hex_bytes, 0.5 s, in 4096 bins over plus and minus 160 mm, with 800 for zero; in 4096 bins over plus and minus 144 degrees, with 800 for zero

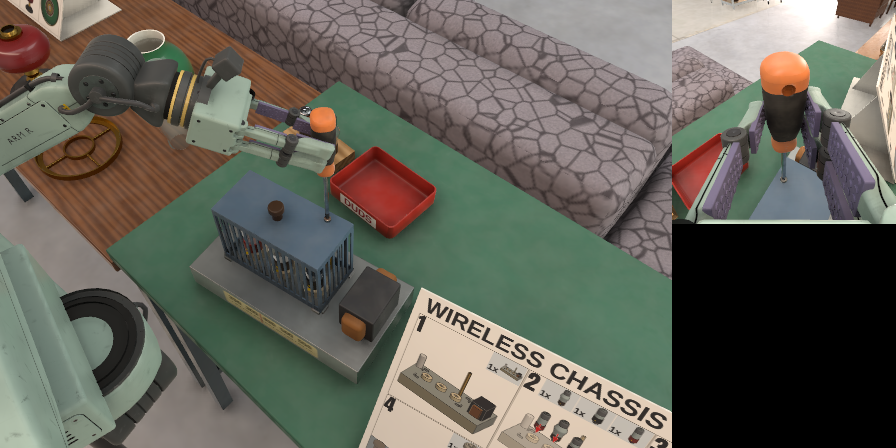R -33 495 484, 92 38 -6, -7 -1 -100, 32. Base. Camera 833, -1 81 59, 100 2 0

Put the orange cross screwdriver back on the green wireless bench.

8A868B8EB81D7EA846FFF800800800
